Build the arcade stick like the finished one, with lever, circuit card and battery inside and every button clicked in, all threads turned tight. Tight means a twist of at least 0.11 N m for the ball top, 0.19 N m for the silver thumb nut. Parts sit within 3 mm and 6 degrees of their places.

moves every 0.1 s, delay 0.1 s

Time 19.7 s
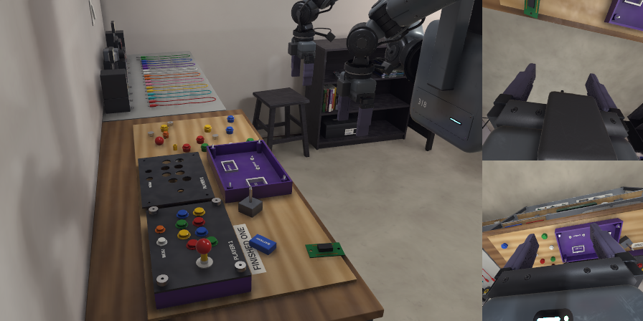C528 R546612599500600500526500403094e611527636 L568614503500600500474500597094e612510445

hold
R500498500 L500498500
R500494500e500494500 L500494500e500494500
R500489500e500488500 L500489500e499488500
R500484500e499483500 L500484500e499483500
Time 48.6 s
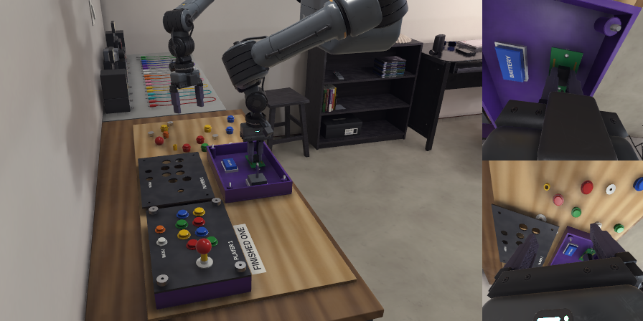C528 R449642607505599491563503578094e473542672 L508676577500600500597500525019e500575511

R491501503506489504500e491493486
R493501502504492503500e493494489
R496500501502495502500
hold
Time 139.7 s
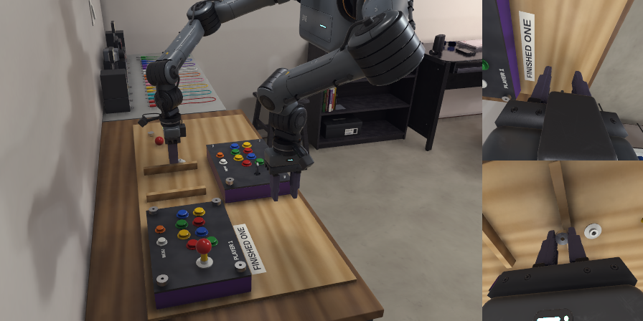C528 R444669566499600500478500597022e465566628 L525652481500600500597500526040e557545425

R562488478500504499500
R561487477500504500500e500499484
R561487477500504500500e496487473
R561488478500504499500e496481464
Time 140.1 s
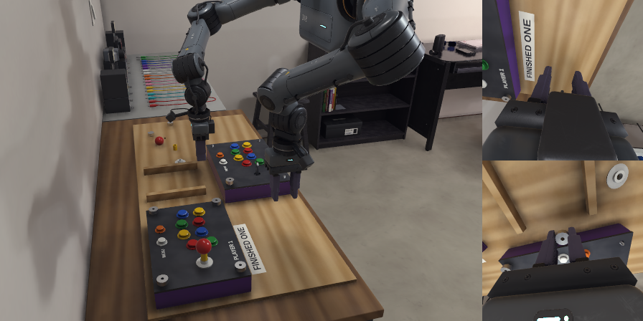C528 R471663556499600499484500599022e465565622 L525652481500600500597500526040e557545425

R562488479501505499500e500484459
R561487479501505500500e504486455
R561488478500505500500e508486451
R561489478500505499500e513482446
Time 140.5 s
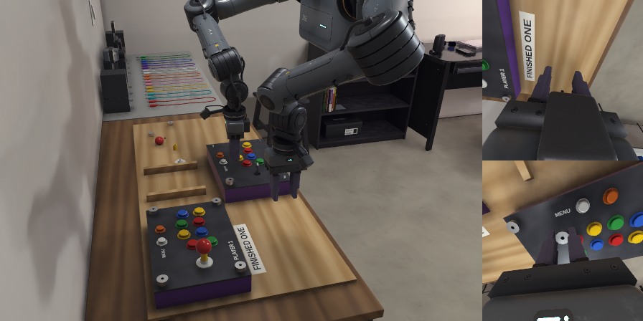C528 R498657546499600500490500600022e466558602 L525652480500600500597500526040e557546425

R562493478500504499500e520490446
R559499479500504500500e526506452
R546509484500503500500e523513466
R528515490500502500500e518514479
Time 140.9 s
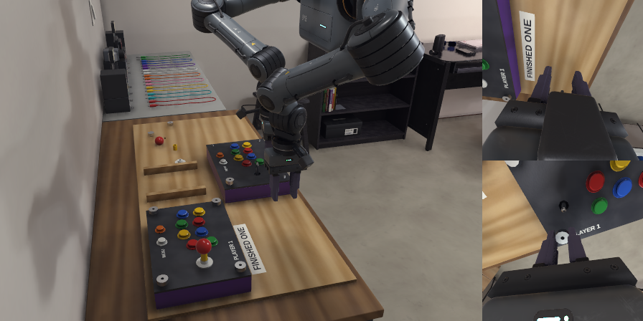C528 R525656537500600500497500600022e476558581 L525652480500600500597500526040e557545425

R512510495
R504503498
hold
hold
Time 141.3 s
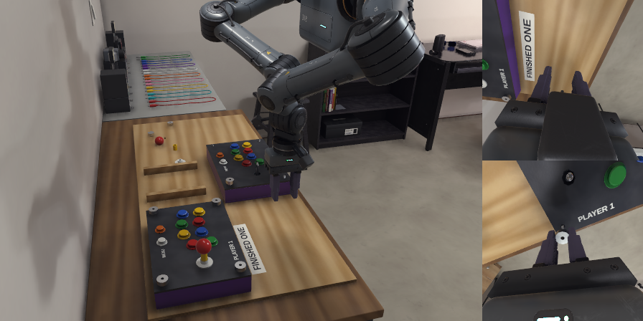C528 R530659535499600500498500600022e479561579 L525652480500600500597500526040e557545425

hold
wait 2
R500510500
R500520500
R501518500
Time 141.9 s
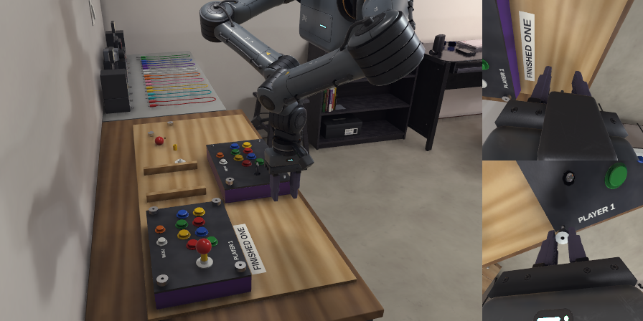C528 R529662535499600500498500600022e480563579 L525652480500600500597500526040e557545425

R501511500
R500505499
R500502500
hold
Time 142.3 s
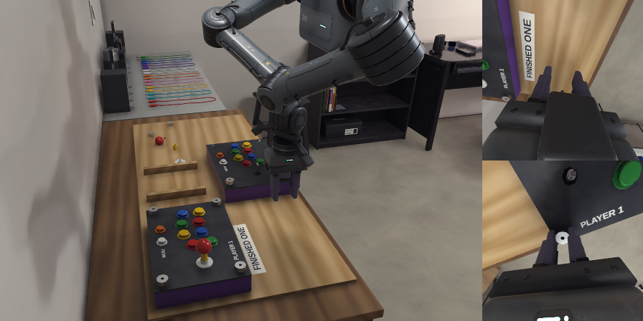C528 R530667535500600500498500600022e480565579 L525652480500600500597500526040e557545425

hold
R500500500500500500510
R500500500500500500509
hold
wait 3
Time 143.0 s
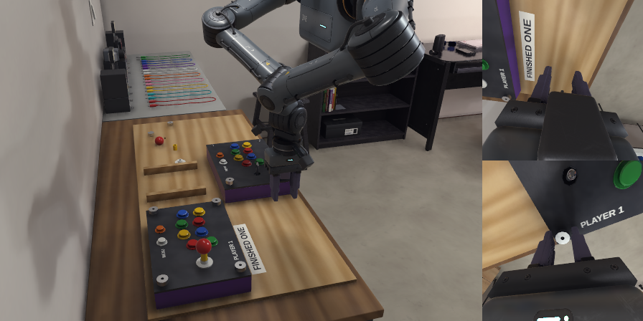C528 R530667535500600500498500600031e480565579 L525652480500600500597500526040e557545425

R497492502
R493479506
R482473515500499500500
R467476528500498500500
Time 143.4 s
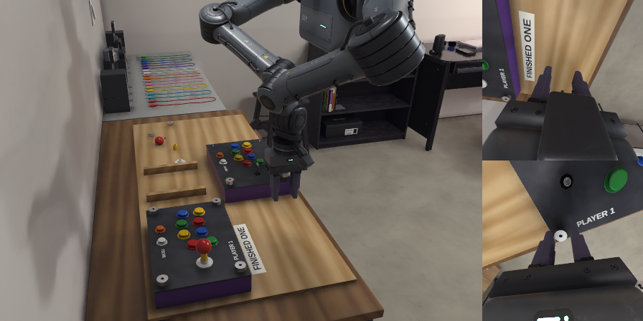C528 R526659538499600500497500600031e476560583 L525652480500600500597500526040e557545425

R457484537500498499500
R453494541500498499500
R452501541501497500505
R452505541501497500500e484485553
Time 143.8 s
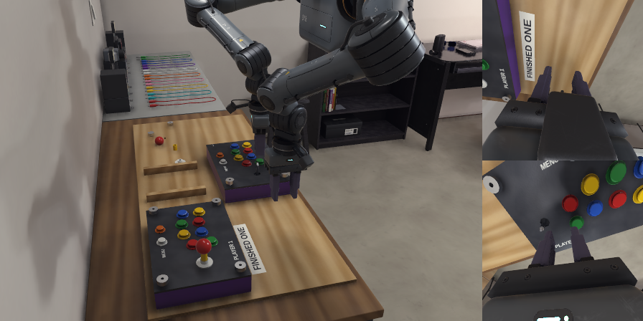C528 R506655556500600500493500600031e464553606 L525652481500600500597500526040e557545425

R452508541500497500500e488485555
R452508542
R453508541500498500500
R453508541500497500500
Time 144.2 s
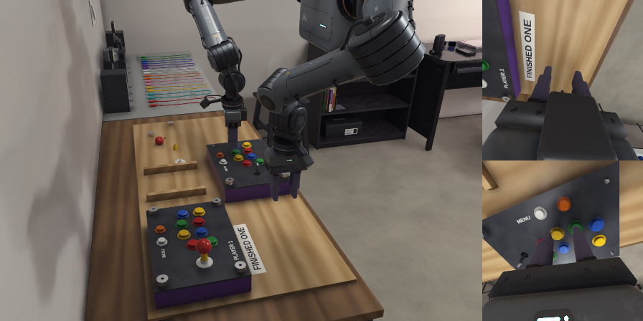C528 R484659574500600500490500599036e460547630 L525652481500600500597500526040e557545425

R452508541500497500500
R452508541500497500500e508500546
R452508541500497501500e510503542
R453508542500497500500e511504536
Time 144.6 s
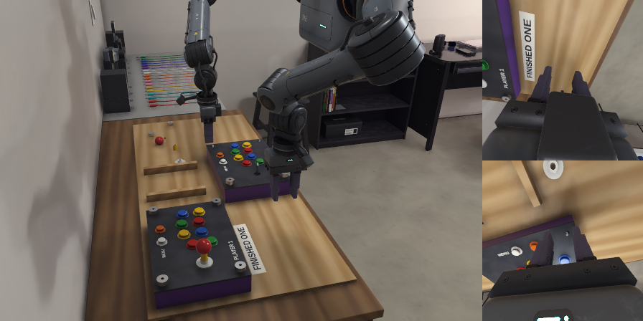C528 R463662592500600500485500599036e464546650 L525652480500600500597500526040e557545425

R452507540500497500500e511505530
R452507540e508501521
R453508541500498501500e507505516
R452507541500497501500e506508512
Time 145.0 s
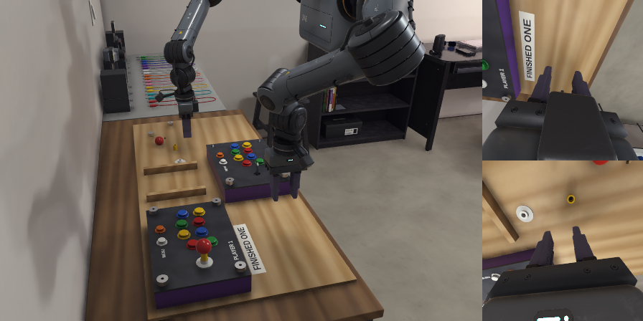C528 R442666610500600500482500598036e468548661 L525652480500600500597500526040e557546425

R453508541500497500500
R452508541500497500500
R453508540500497500500
R453507540500497501500
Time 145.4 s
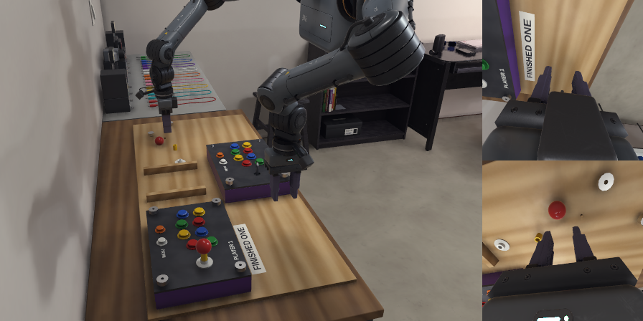C528 R421669629501600500477501597036e468551660 L525652481500600500597500526040e557545425

R457506536
R467505528501499501500
R480503517
R491501507500499500500
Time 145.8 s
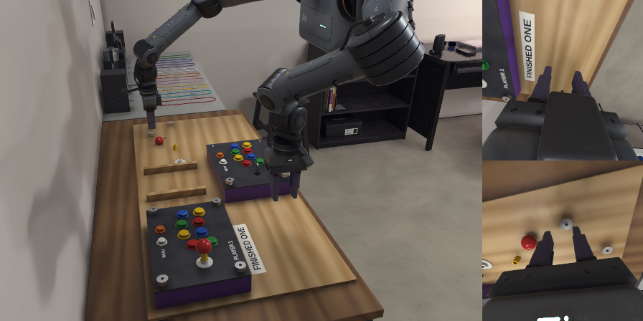C528 R406671641500600500475500597036e466557651 L525652480500600500597500526040e557545425

hold
hold
hold
R500511500500509501500 L501503516500496500497
R500522500500515501500 L503506534500492500500
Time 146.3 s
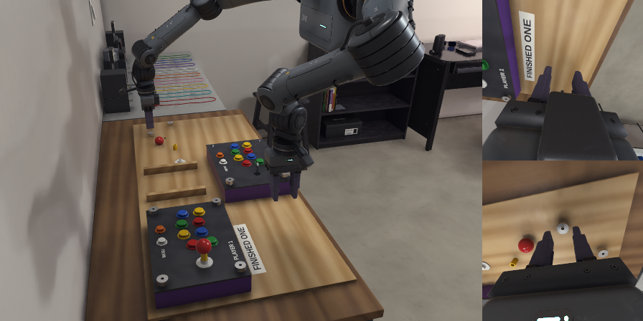C528 R405672641500600500476500597036e466559650 L525652481500600500596500527040e554546426

R501523501501511500500 L505508549500489500500
R500518500500504500482 L505509556500486500500e440524532
R499510500 L505510560501485500500e438526543
R500503501 L505511561501485500500
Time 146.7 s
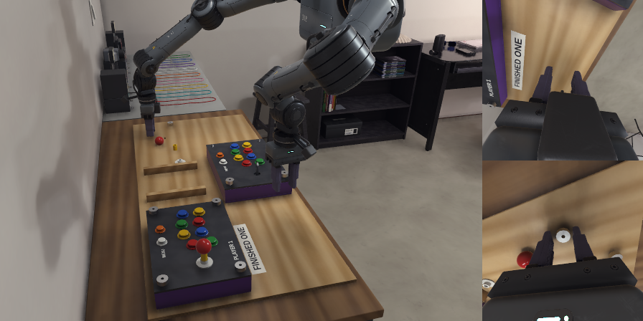C528 R406681641500600500490500599036e467566644 L527656503500600499590500544037e529556439

L505510560500485500500
L505509558500486500500
L505508547500489500500e467518551
L503506533500492500500e474504541
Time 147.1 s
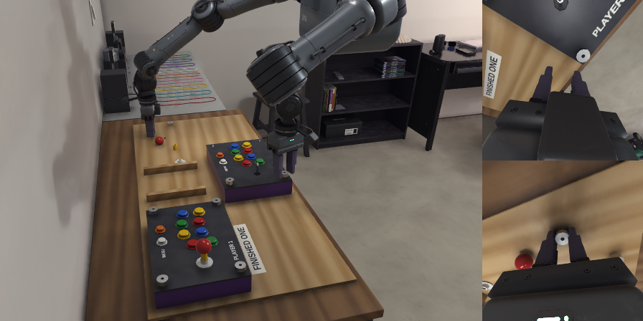C528 R406681642500600500489500599023e467566645 L529660529500600500579500562037e510568464

L501502516500495500500e485497522
R501498499500498500494 Le495497506
R507486494500491500500
R515473488500481500500e500470534 L500500500
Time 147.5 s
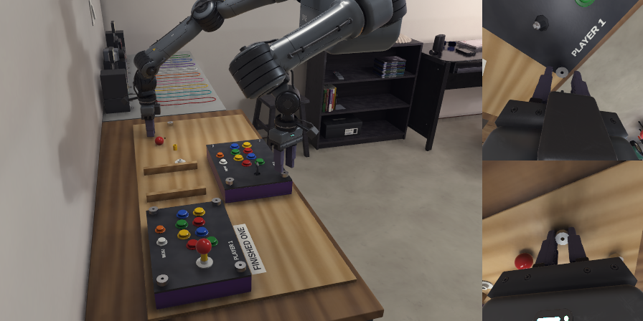C528 R407679640500600500483500599022e467563648 L530661535500600499575500567037e506568470

R526471481500468500500e503470537
R536477472500457499500e505473529
R542483466500453499500e504474519
R544487465500452499500e501479510
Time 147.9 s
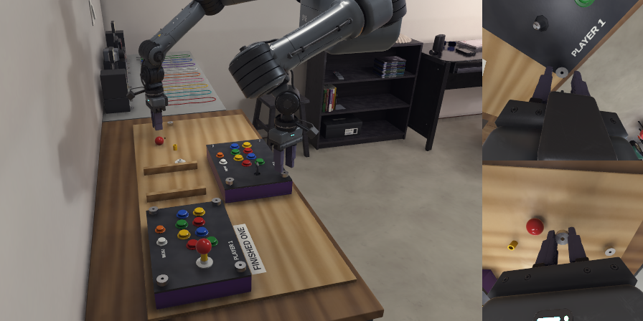C528 R419669631499600500437499578022e468550661 L530662535500600500575500567037e506567470

R545489466500452499500e502488508
R544490466500452499500e503495507
R544490466500452499500e500498501
R543490465500452500500e497496495
